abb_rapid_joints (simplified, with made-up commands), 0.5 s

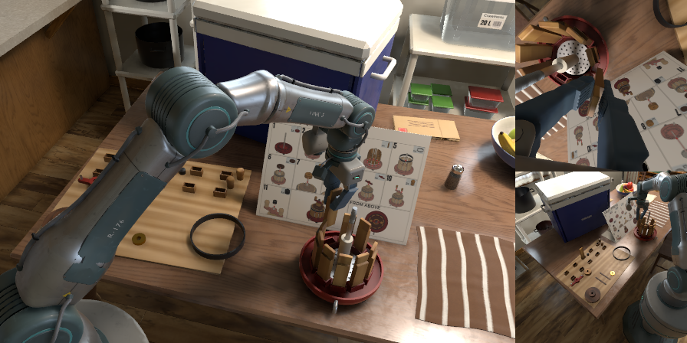R joints 51 43 74 0 63 9, 448 -508 953, 0 1 -100, 86 51 0, 13. Torso joints 143. Base. Camera -299 -365 1706, 74 4 -67, 7 -100 2
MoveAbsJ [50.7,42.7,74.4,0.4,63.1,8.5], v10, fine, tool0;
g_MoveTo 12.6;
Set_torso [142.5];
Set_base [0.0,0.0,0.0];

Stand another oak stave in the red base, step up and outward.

MoveAbsJ [51.8,45.1,77.0,0.4,57.7,11.3], v100, fine, tool0;
g_MoveTo 0.0;
Set_base [-0.1,-0.1,0.0];
